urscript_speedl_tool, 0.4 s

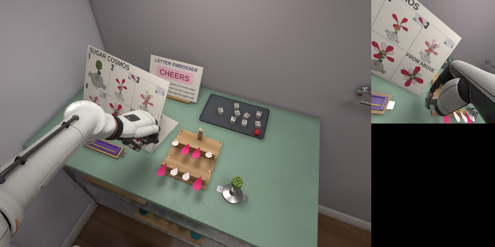R -154 637 423, 2 100 0, 65 -2 76, 8, tips 21 46 177, 22 88 179, 9 63 92, -15 60 81, -31 59 74. Base. Camera 1634, 0 78 62, 100 0 0

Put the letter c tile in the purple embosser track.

speedl(in_tool([0.187, -0.113, 0.072, -0.02, 0.01, -0.54]), a=5)
rq_move(255)
set_thumb([0.000, 0.000, 0.000])
set_index([0.000, 0.000, 0.000])
set_middle([0.000, 0.000, 0.000])
set_ring([0.000, 0.000, 0.000])
set_little([0.000, 0.000, 0.000])
set_base([0.000, 0.000, 0.000])
